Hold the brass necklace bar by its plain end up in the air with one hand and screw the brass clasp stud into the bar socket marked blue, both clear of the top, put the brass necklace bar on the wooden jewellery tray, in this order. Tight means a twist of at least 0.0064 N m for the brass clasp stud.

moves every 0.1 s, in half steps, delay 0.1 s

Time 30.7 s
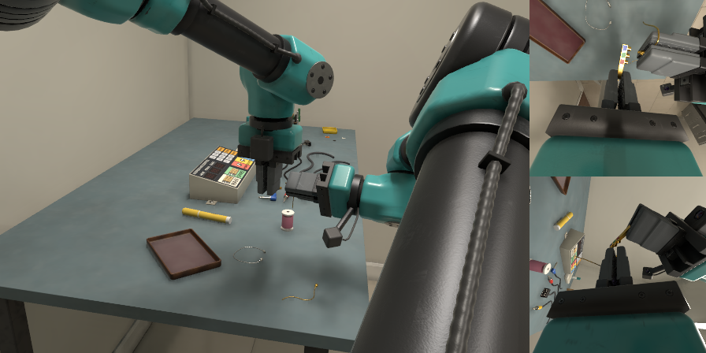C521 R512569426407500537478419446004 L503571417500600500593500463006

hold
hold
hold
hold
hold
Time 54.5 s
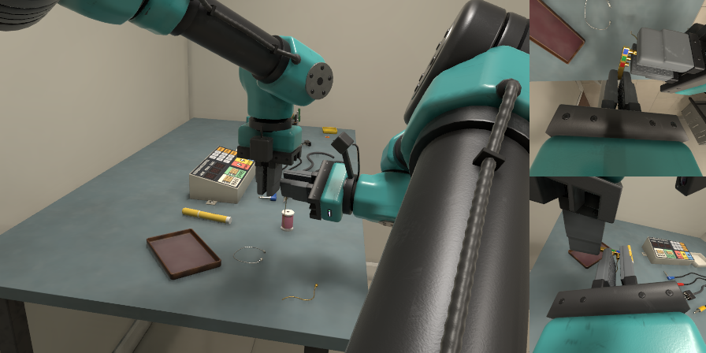C521 R510569427408501538530438573011 L503572417500600500593500462006

R500500500596500460500
R500500500597500462500
R500500500597500462500
R500500500596500460500
R500500500589500463500
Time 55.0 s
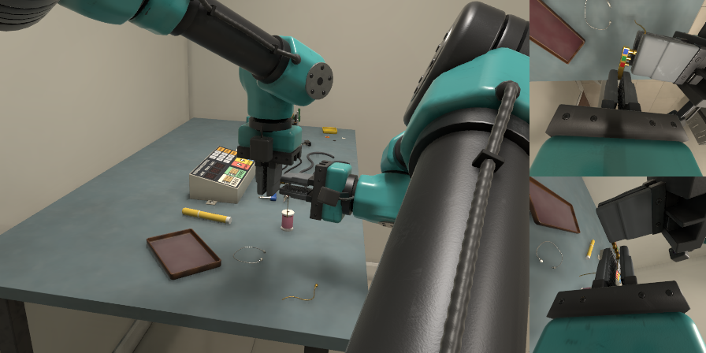C521 R510569427408500538497400491011 L503572417500600500593500462006

R500500500570500471500
R500500500547500479500
R500498500522500490500
R500500500
hold
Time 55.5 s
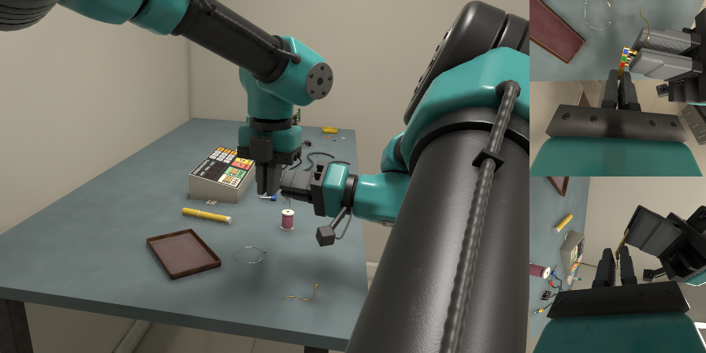C521 R510569427407500538478418447011 L503572417500600500593500462006

hold
hold
hold
hold
R500500500485500507495
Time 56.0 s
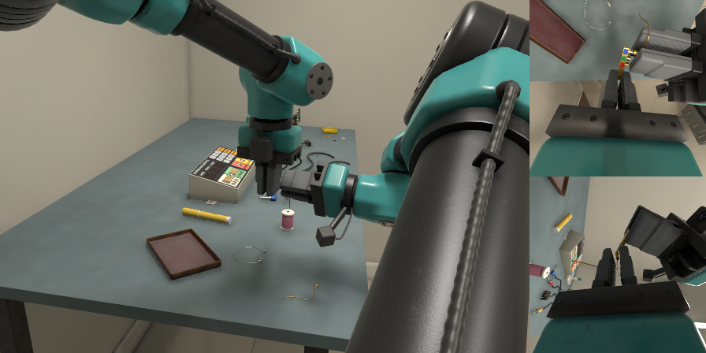C521 R510569427407500538478418447011 L503572417500600500593500462006

R500500500466500514500
R500500500440500526500
R500500500417500534500
R500500500407500538500
R500500500404500540500
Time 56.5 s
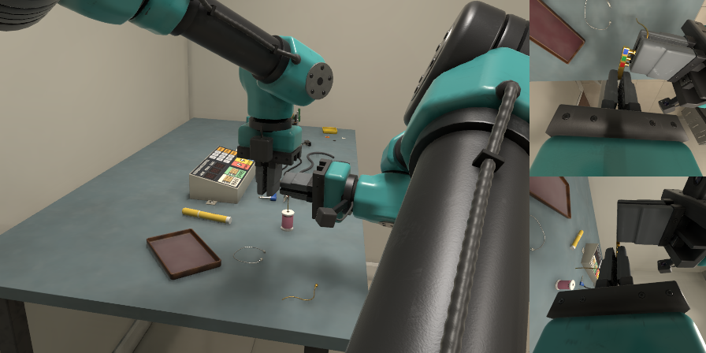C521 R510569427408500538498400497005 L503572417500600500593500462006

R500500500404500540500
R500500500406500540500
R500500500404500540500
R500500500404500540500
R500500500405500538500
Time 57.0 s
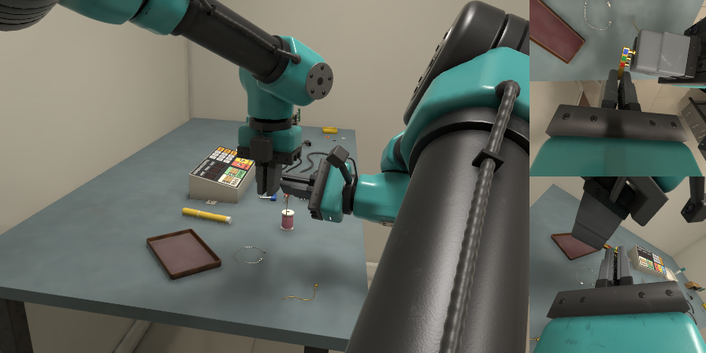C521 R510569427407500538531443576005 L503572417500600500593500462006

R500500500405500538500
R500500500404502540500
R500500500404502540500
R500500500405500538500
R500500500406500540500
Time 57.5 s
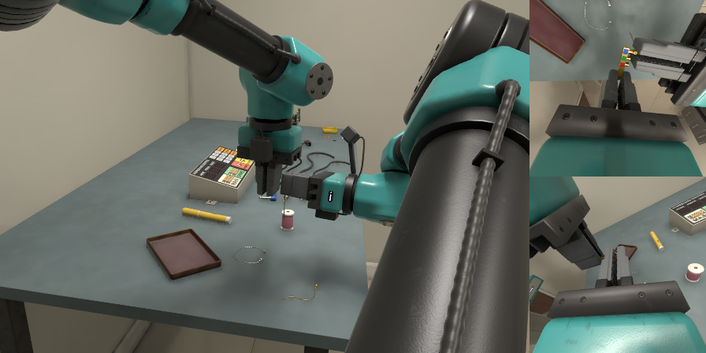C521 R510569427407501538535537586005 L503572417500600500593500462006

R500500500404500540500
R500500500403500538500
R500500500404500540500
R500500500406500540500
R500500500409500537500
